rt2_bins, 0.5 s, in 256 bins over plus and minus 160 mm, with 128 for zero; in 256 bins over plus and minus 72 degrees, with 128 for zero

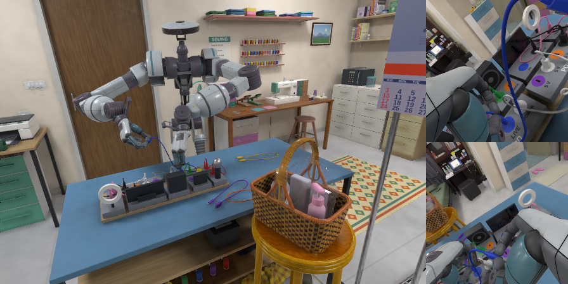R 714 -236 189, 12 79 -60, 92 -32 -23, 0, tips 24 45 133, 28 69 136, 9 55 79. L 774 -95 79, 6 5 -100, -98 18 -5, 0, tips 24 -46 133, 28 -67 136, 9 -56 79. Base. Camera 1792 -116 576, -92 16 -35, 19 98 -4

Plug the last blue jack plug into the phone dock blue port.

0 128 128 128 128 128 128 255 128 128 128 128 128 128 128 128 128 128 128 121 128 128 128 255 128 128 128 128 128 128 128 128 128 128 128 128
